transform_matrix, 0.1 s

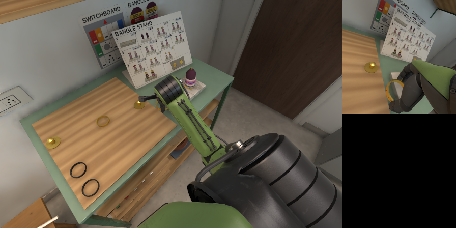R 489 -278 110, 5 0 -100, 86 -52 5, 54, tips 15 12 124, 21 81 125, 4 81 125, -12 75 122. Base. Head -37 53. Camera 110 -44 625, 48 -36 -80, -60 -80 0
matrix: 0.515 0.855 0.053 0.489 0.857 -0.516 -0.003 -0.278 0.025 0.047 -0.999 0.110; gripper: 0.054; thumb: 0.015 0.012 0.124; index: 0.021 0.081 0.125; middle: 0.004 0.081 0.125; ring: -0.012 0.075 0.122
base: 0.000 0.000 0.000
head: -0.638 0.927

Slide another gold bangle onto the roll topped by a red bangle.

matrix: 0.629 0.774 0.072 0.495 0.777 -0.629 -0.027 -0.311 0.025 0.073 -0.997 0.154; gripper: 0.039; thumb: 0.016 0.022 0.123; index: 0.020 0.074 0.125; middle: 0.004 0.077 0.124
